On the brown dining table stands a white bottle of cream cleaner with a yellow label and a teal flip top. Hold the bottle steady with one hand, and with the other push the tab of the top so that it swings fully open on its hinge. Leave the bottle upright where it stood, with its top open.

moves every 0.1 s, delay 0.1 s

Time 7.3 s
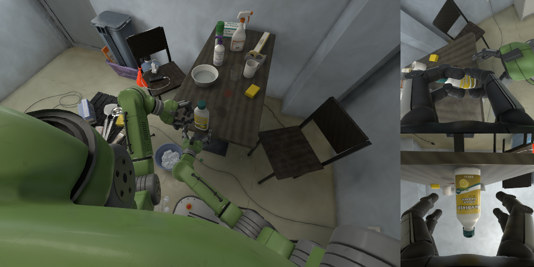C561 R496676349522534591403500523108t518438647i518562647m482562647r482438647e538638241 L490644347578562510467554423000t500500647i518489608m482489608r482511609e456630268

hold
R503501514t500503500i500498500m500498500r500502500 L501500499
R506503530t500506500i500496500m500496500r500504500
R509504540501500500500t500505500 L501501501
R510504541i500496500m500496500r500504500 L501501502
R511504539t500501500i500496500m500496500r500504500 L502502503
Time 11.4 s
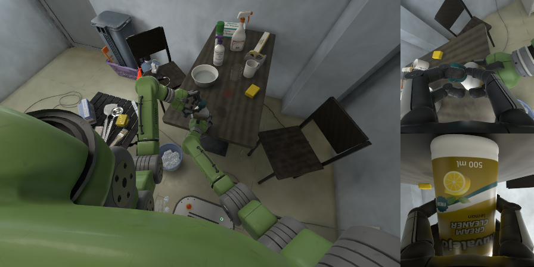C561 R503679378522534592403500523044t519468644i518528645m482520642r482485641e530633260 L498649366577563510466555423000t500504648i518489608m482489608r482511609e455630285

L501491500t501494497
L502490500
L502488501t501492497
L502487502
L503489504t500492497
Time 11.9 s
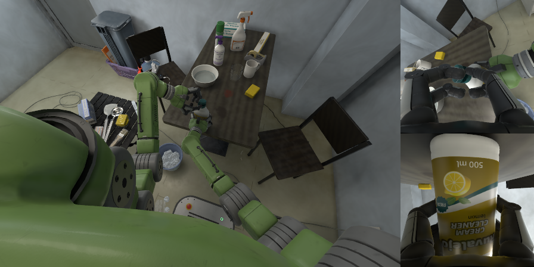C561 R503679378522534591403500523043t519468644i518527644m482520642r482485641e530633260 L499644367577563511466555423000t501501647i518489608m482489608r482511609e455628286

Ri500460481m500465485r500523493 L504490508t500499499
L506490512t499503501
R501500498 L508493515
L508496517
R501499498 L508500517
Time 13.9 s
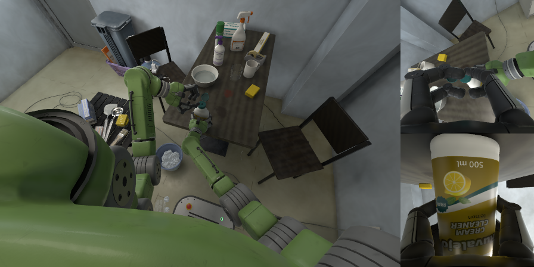C561 R503679378522533592403500523042t519469644i518527644m482520642r482484642e530634260 L496634361577562511467555423000t500500647i518489608m482489608r482511609e455625283

Rt500504499i500479493m500484495r500506498
Rt500480501i500517502m500513502r500490500
Rt500473499m500516504r500483504
Rt500473497i500517501m500517503r500483503
Rt500486499i500518499m500517501r500483502
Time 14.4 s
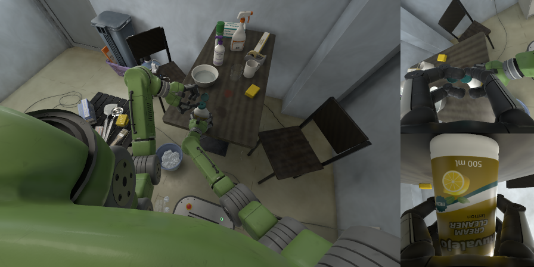C561 R503679378522534592403500523077t519447644i518540646m482531646r482472644e530634260 L496634361577562511466555423000t500500647i518489608m482489608r482511609e455625283

Rt500497503i500518499m500518501r500483501
Rt500502504m500518500r500482500
Rt500499503i500508500m500517499r500482499
Rt500496501i500505501m500512499r500487499
Rt500495500i500504501m500508500r500492500
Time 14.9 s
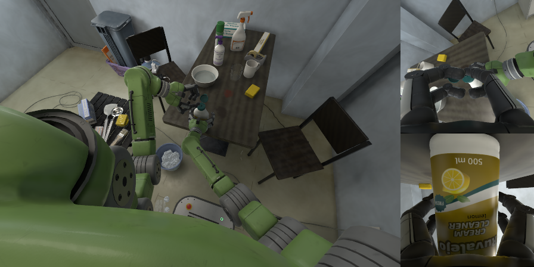C561 R503679378522534592403500523105t519438647i518560646m482556646r482446645e530634260 L496635361577562511466555423000t500500647i518489608m482489608r482511609e455625283

Ri500504501m500505500r500496501
Rt499500500m500504501r500497502
Rr500497501
R500499497t500502500i500499500m500501500r500497500 L500499497
R498498488t500499500i500501500m500501500r500496500 L497497490e499504495
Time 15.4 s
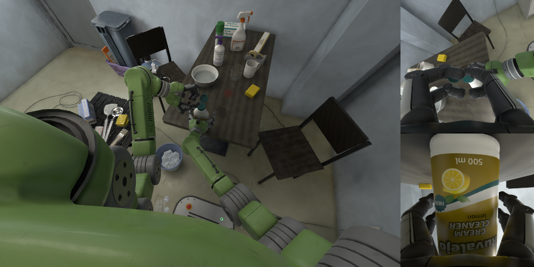C561 R503679378522534592403500523113t518435647i518565647m482565647r482438647e530634260 L496635361577562511466555423000t500500647i518489608m482489608r482511609e455625283

R495496477r500497500 L493496482
R492494464t500499500 L491494475
R490493455 L490492471
R489493450 L489493470
R489493452 L489494472
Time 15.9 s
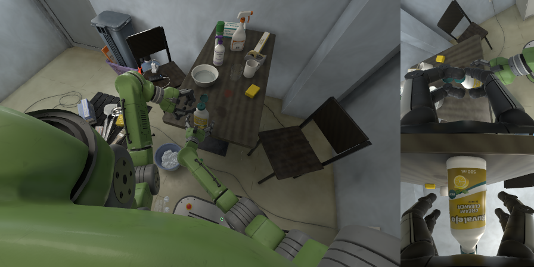C561 R498676359522534592403500523115t518435647i518565647m482566647r482435646e536637246 L491631349577562511467555424000t500500647i518489608m482489608r482511609e455625273

R490495458 L491495477
R492496467 L494496483
R496498481 L497498490
hold
hold
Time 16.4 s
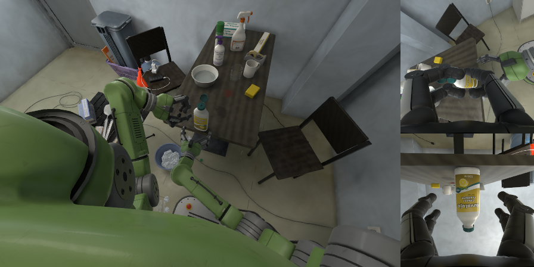C561 R495675345522534592403500523115t518435647i518565647m482566647r482435646e539638240 L488630341577562511467555423000t500500647i518489608m482489608r482511609e456623267

hold
hold
R500499499
hold
R499499499
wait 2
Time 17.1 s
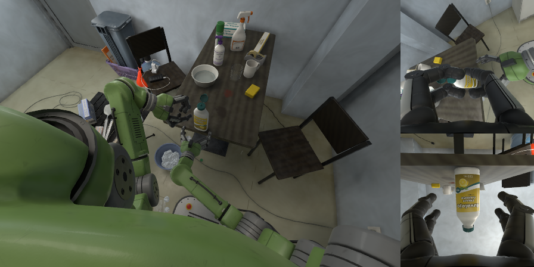C561 R495675345522534592403500523115t518435647i518565647m482566647r482435646e539638240 L488630341577562511466555423000t500500647i518489608m482489608r482511609e456623267

hold
hold
hold
hold
hold
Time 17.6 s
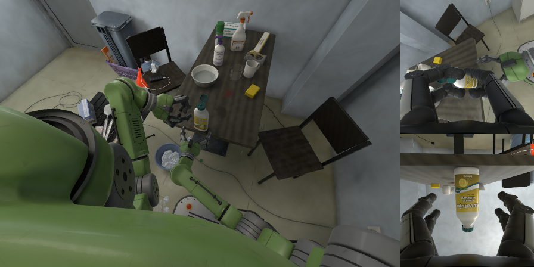C561 R495675345522534592403500523115t518435647i518565647m482566647r482435646e539638240 L488630341577562511466555423000t500500647i518489608m482489608r482511609e456623267

hold
hold
hold
hold
hold
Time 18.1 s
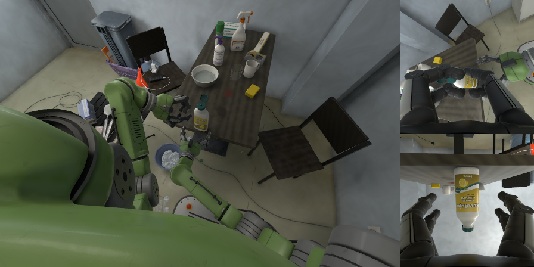C561 R495675345522534592403500523115t518435647i518565647m482566647r482435646e539638240 L488630341577562511466555423000t500500647i518489608m482489608r482511609e456623267

done
